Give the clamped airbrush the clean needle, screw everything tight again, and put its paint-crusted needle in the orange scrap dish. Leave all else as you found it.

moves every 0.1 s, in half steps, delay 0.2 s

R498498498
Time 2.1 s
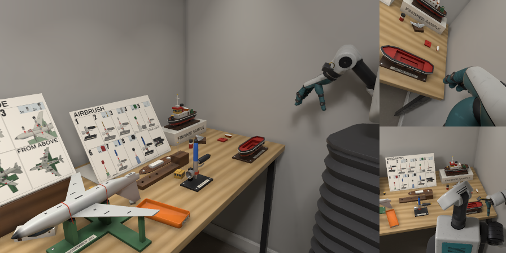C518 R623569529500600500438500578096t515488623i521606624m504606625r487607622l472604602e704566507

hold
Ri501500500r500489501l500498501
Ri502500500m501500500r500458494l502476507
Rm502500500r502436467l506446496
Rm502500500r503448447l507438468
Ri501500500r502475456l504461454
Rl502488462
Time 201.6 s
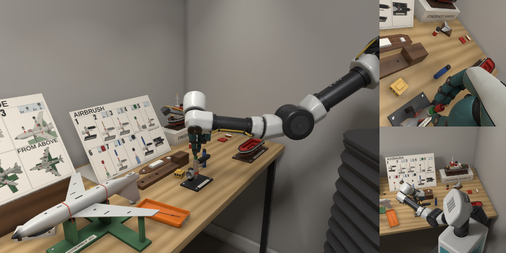C518 R503601480500600499511501599017t514530625i524563625m506563626r490541563l478540557e578563449

R504496499500382500500r500500502l500500502
R504496500500378500500
R502496498500380502500r500499501
R502496498500378502500
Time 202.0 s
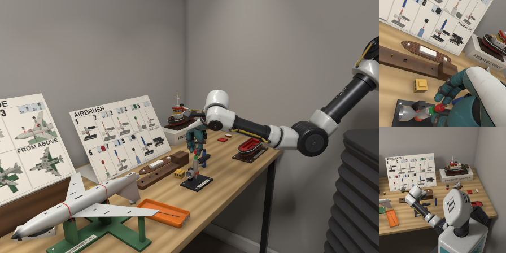C518 R503601481501600500431501572017t514531625i524562625m506563626r490541565l478540559e595580455

R502496498500378502500
R502496498500378500500
R500496498498378500500
R500494498498380500500
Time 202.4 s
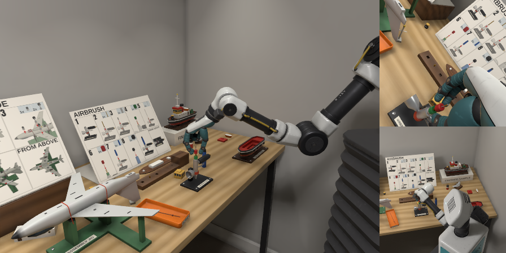C518 R503601481500600501400500508017t514531625i524562625m506563626r490540566l478540560e600583467

R502494500498380500500
R502494500496384500500
R502494500496390500500
R502494498498404500500
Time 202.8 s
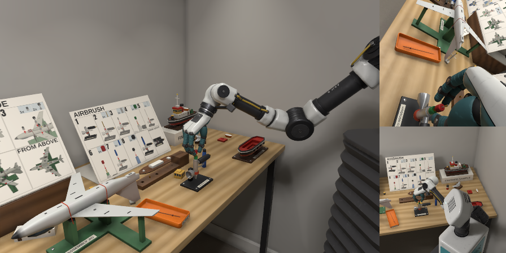C518 R503601481500600501434501425017t514531625i524562625m506563626r490540566l478540560e592572485

R502494498498424500500
R502494496498436498500
R502494498500440500500
R504494499500458500500
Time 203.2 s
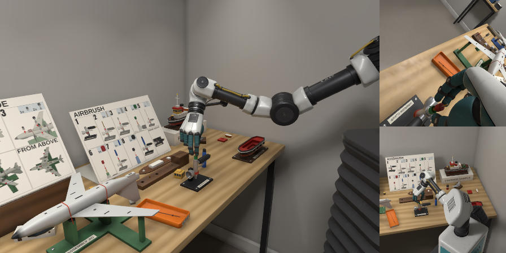C518 R503601481500600500480500402017t514531625i524562625m506563626r490540566l478540560e581561483

R504494497500480500500
hold
hold
Rt501505500i500497500m500496500
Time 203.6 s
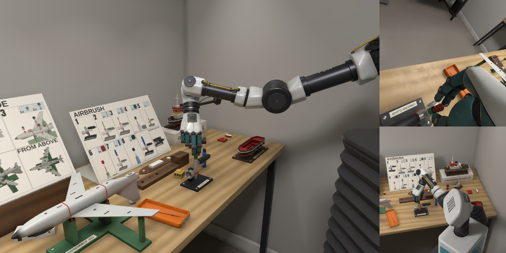C518 R503601481500600499504499400017t514531625i524562625m506563626r490540566l478540560e573549479

Rt501506500i500495500m500494500
Rt500506500
Rt500505500i500495500m500494500
Rt500501500i500495500m500494500
